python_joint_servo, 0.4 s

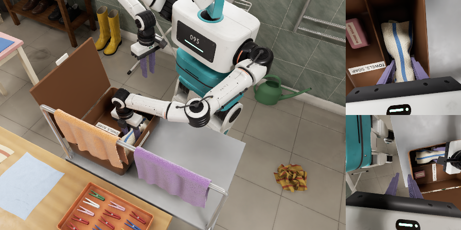R joints 130 39 -109 134 -62 75 -3, 283 -130 241, 0 0 -100, 100 -1 0, 30. L joints 76 -1 -92 65 -102 88 84, 479 -26 33, -3 9 -100, -29 95 9, 54. Torso joints 385. Base. Camera 829 548 1066, -44 -42 -79, -72 69 4
right.servo_j([2.264, 0.683, -1.896, 2.344, -1.086, 1.316, -0.053])
right.gripper.move(0.030)
left.servo_j([1.330, -0.018, -1.613, 1.128, -1.785, 1.529, 1.461])
left.gripper.move(0.054)
torso.move(0.385)
base.move(0.000, 0.000, 0.000)

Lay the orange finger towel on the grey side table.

left.servo_j([1.381, 0.014, -1.574, 1.195, -1.750, 1.573, 1.483])
left.gripper.move(0.057)
base.move(0.000, 0.000, 0.001)
